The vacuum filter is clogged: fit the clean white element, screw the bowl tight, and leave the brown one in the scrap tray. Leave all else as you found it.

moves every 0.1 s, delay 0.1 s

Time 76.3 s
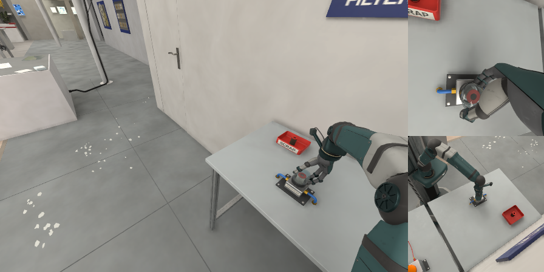C537 R597633355440580505580560494068t515506624i521590625m504589625e566550275

R500500498500512500500
R499500497500524500500t500511500i499493501m500494500
R498500496500537500500i499493500
R497501495500547500500
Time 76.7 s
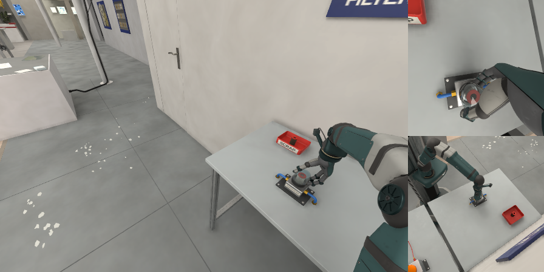C537 R597633355443580519576560476066t515508625i522589626m504588625e565549273

R496501495499552500500
R495501495499553501500
R494501496500553500500
R493501497500553500500
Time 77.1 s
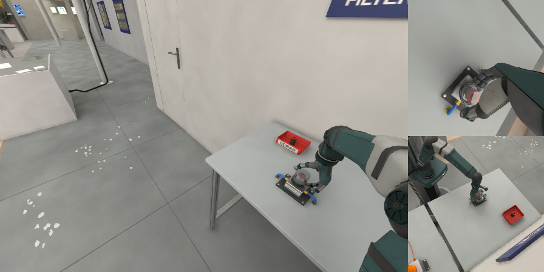C537 R597633354470580552540560431065t515507625i521588625m504588625e562546269

R493501499500552500500
R493501501500549500500
R495501501500532500500
R498501501500513500500
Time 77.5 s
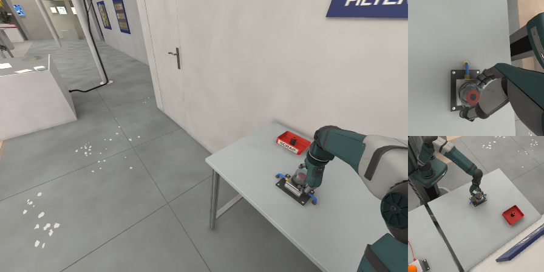C537 R596634354511580559486560421065t516507625i521588625m504587626e559545269

hold
hold
R499499501500499500500t499508499i499496500m500497499
R500498501t500503500i500499500m500499500
R500498500500497500500t500499500i500501500m500501500
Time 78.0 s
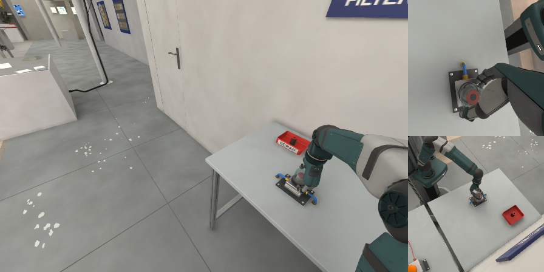C537 R596634354513580558482560422066t516507625i521588625m504587625e559545269

R501498500501491500500t500496500i500503500m500503500
R503499500501472500500t500495500i500504500m500505500
R506500501500453500500m500504500
R507500502500443500500t500498500m500503500
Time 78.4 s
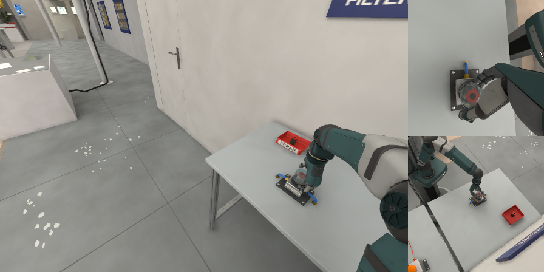C537 R596633354503580560496560420072t517504625i522591625m504590625e559545269

R506500503500441500500t499499500
R505500503500441500500
R505500505500440500500t499499500
R504500506501440500500
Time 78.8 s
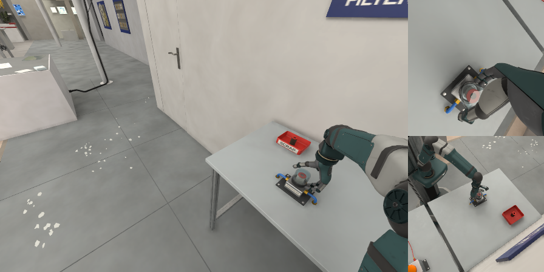C537 R597633354458580543556560443077t516501625i522593625m504593625e562546270

R502500507501441500500
R500499507501441500500
R499500507500441500500
R498500506500440500500
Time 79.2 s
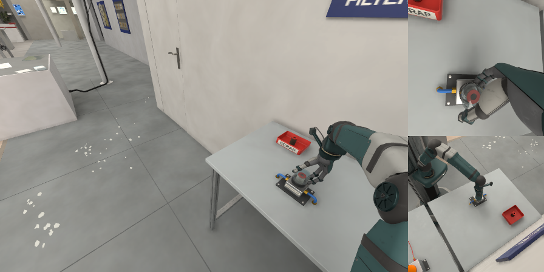C537 R597633355440580497580560504077t516501625i522593625m504593625e566550276

R496500505500441500500
R495500504500441500500
R494500504500441500500
R494500503500440500500
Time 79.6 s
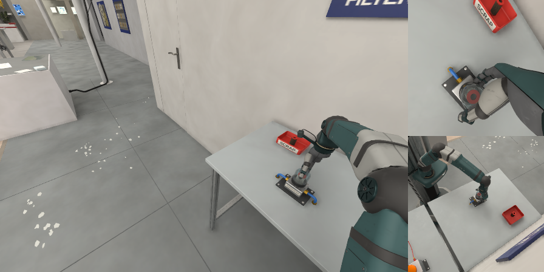C537 R597633356462580453550560562077t516501625i522593625m504593625e567555282

R493500501500441500500
R493500499500441500500
R493500498500441500500
R494499497500441500500
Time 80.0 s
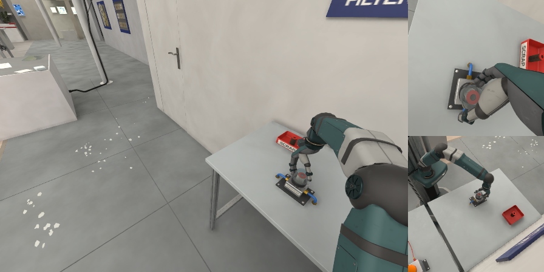C537 R596633356510580441486560579077t516501625i522593625m504593625e565556284

R495499495500440500500
R496500494500440500500
R497500494500441500500
R499500493500441500500
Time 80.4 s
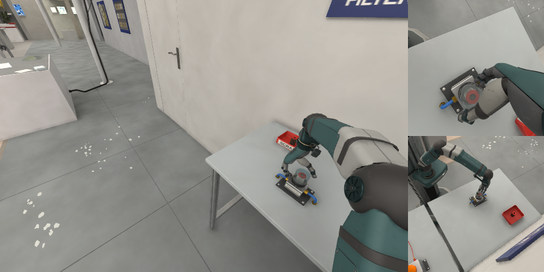C537 R595633355552580469432560542077t516501625i522593625m504593625e561553281

R500500493500441500500
R501500493499441500500
R503500494499441500500
R504501494500441500500
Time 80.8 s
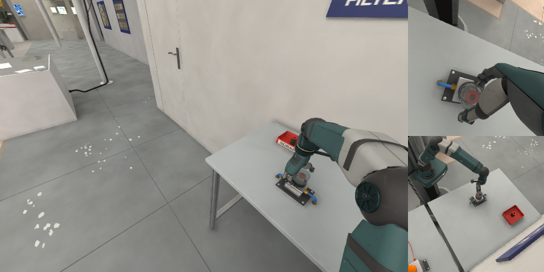C537 R595633355558580518424560477077t516501625i522593625m504593625e558548275

R505502495500445500500
R503501498500464500500
hold
hold
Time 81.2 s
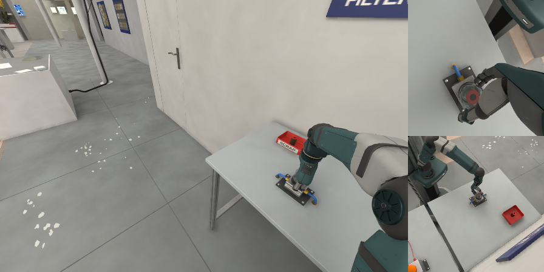C537 R596634354532580551458560432077t516501625i522593625m504593625e558545270

R500500500500500500500
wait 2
Rt499504500i499494500m500495500
hold
Rt500504500i500494500m500495500
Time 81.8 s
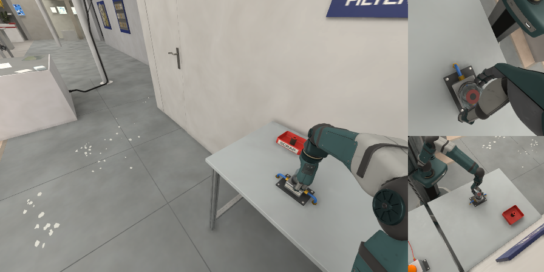C537 R596634354531580552460560431076t516501625i521592625m504592625e558545270

Rt500504500i500499500m500495500
Rt500504500m500495500
Rt500504500m500499500
Rt500502500i500496500
Rt500506500i500493500m500497499
R500500500500504500500t500510500i500491500m500495499
R498500501500524500500
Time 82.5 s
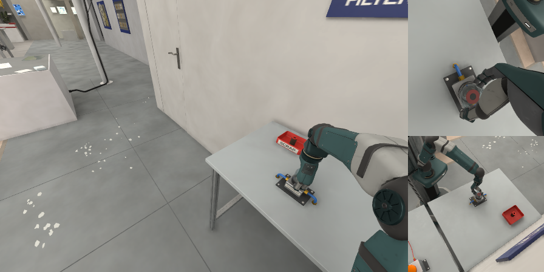C537 R596634354531580552459560431067t515506624i521588625m504587625e558545270

R496500503500545500500t501511500i500491500m500495500
R496500506500557500500
R497500506500560500500t503511500i499492500
R498500507501560500500
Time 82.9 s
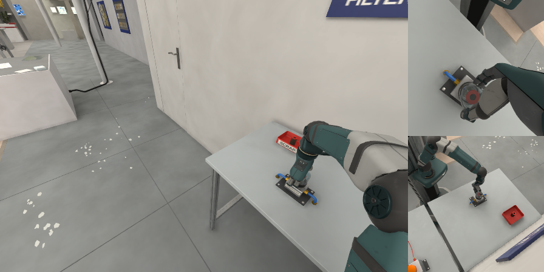C537 R595634354552580529430560461065t514507624i522587625m504586625e558547274

R499500507501560500500
R501500506501560500500
R503500506500560500500
R504500505500560500500
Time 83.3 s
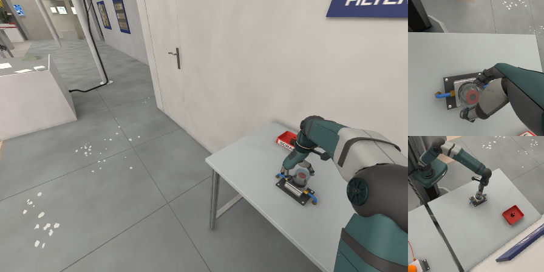C537 R595634355557580480425560527065t515506625i521586625m504586625e560552280

R505501504500560500500
R505501503501560500500
R506500501500560500500
R506500500500560500500
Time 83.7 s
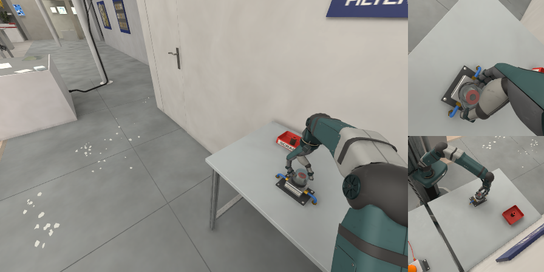C537 R596634356522580444471560574065t514506625i521586625m503585625e564556284

R506501499500560500500
R506500497500560500500
R505500496500560500500
R504500495500560500500
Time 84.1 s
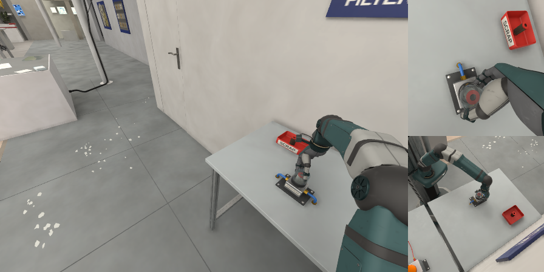C537 R597634356472580447537560571065t514506624i521586625m503586625e567556283

R503501494500560500500
R502501493499560501500t505511500
R500501493499560501500
R498501493499560500500
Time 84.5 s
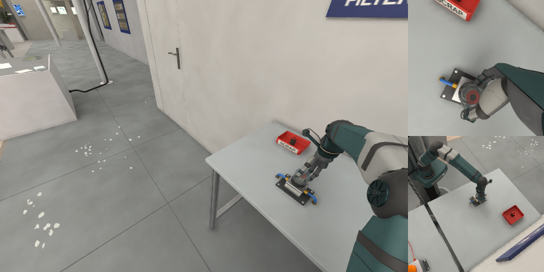C537 R598634355442580486578560519065t514506624i521586625m503586625e567551277

R497501494500560500500
R496501494500560500500
R494501495500560500500
R493501497499560500500
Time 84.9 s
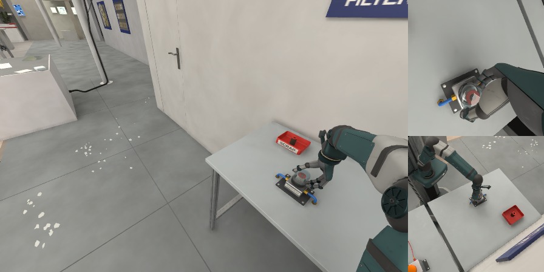C537 R597634354451580535565560454065t515506625i521587625m503586625e563547271

R493501498499559500500
R493501499500559500500
R493501500500556500500
R496501501500537500500
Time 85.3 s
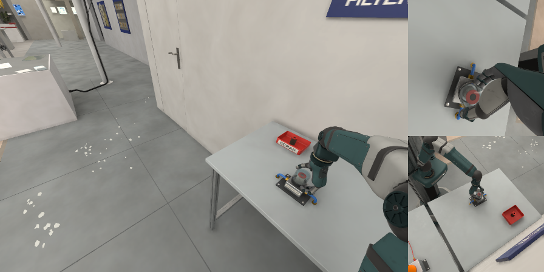C537 R596634354494580560508560420065t516507625i521587625m503586625e560545269

Rt501511500
hold
hold
R500499500t500505500i500496500m501498500
R500498500501499500500t501500500i500499500m501500500
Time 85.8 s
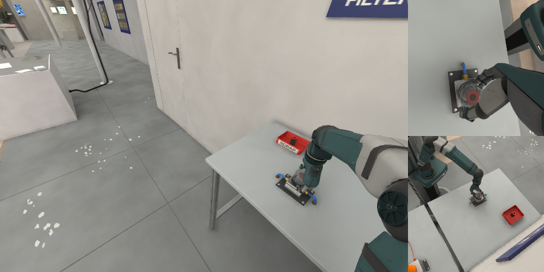C537 R596634354513580558482560422065t516507625i521587625m503586625e559545270

R501498500501497500500t500498500i500502500m500502500
R502498500501491500500t500496500i500504500m500504500
R504499500500473500500t500494500i500505500m500507500
R506500500500454500500t499496500i500505500
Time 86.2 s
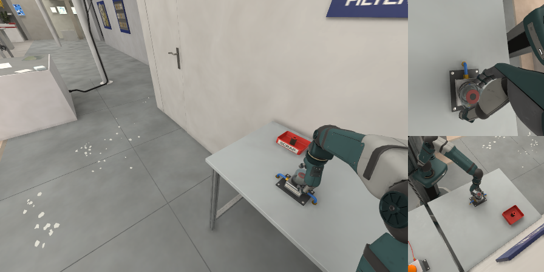C537 R596633354508580560490560421071t516504625i521591625m504589625e559545269

R507500501500443500500i500502500m500503500
R506500503500441500500
R505500504500441500500i500499500
R504500505501440500500
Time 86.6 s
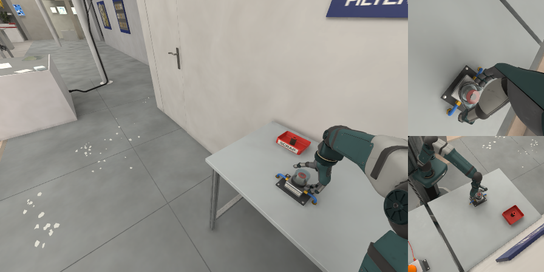C537 R597633354463580547549560437078t515501625i521594625m504593625e562546270

R503500506501440500500
R502500507500441500500
R501500507500441500500
R499500506501441500500
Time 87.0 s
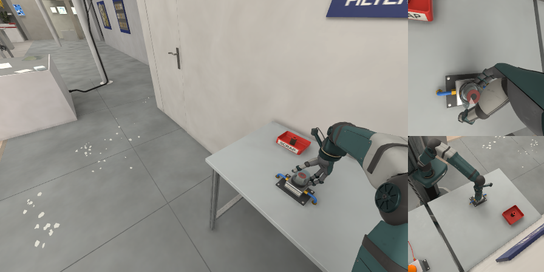C537 R597633355440580503580560495077t515501625i521593625m504593625e565549274

R497500506501440500500
R496500506500440500500
R495500505500441500500
R494500503500441500500
